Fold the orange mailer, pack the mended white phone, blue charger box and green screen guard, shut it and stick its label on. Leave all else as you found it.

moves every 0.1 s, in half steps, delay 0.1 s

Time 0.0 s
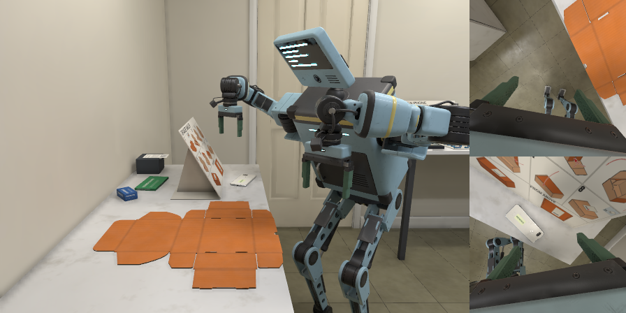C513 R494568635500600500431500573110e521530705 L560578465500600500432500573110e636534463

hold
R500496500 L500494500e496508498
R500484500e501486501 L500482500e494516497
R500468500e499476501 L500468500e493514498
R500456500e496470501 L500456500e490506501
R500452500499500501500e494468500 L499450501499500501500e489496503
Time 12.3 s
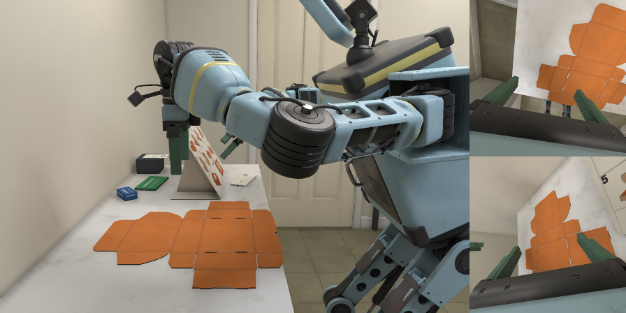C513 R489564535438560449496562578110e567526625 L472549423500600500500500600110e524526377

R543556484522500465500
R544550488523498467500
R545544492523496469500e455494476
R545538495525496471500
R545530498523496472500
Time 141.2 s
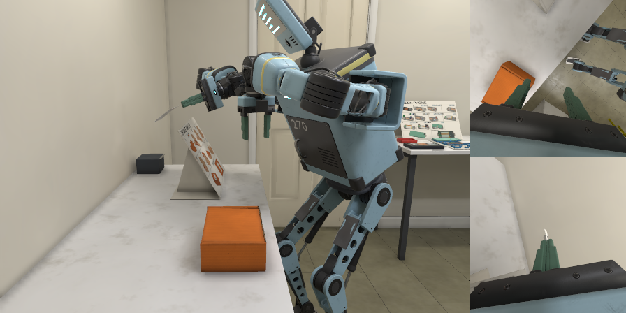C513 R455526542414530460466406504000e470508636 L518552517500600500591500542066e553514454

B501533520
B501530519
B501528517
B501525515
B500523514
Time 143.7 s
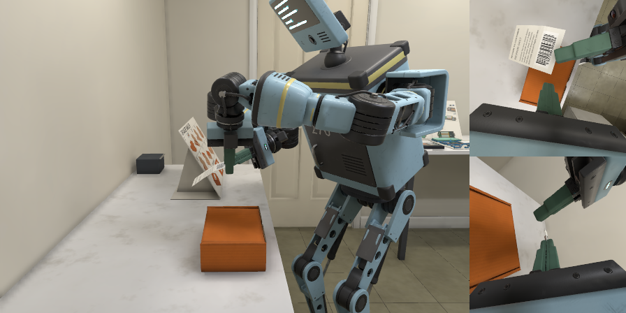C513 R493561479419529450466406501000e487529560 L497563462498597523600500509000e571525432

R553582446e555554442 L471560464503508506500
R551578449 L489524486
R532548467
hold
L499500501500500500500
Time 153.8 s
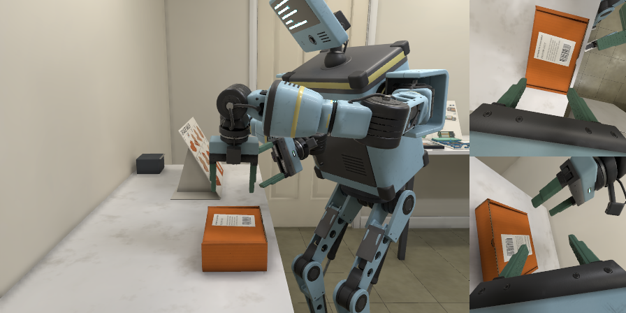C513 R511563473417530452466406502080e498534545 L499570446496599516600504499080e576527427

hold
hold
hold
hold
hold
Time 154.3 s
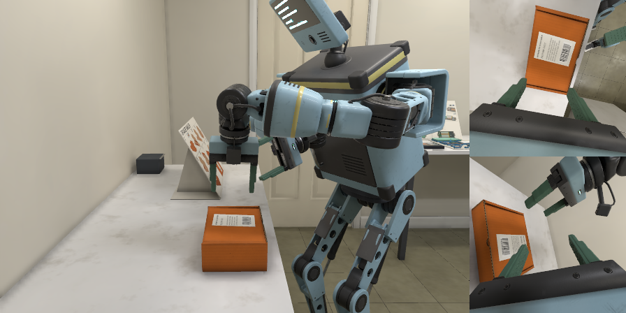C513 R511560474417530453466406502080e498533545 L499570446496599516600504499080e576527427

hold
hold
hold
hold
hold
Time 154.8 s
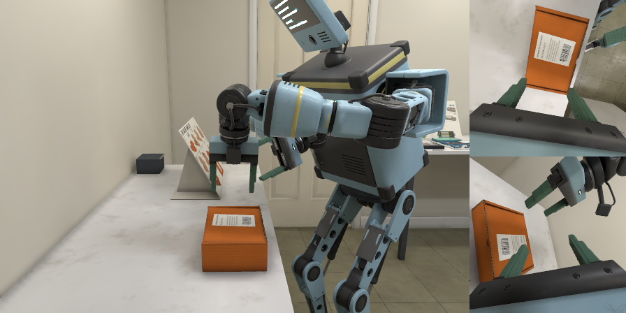C513 R511560474417529453466406502080e498533545 L499570446496599516600504499080e576527427

done
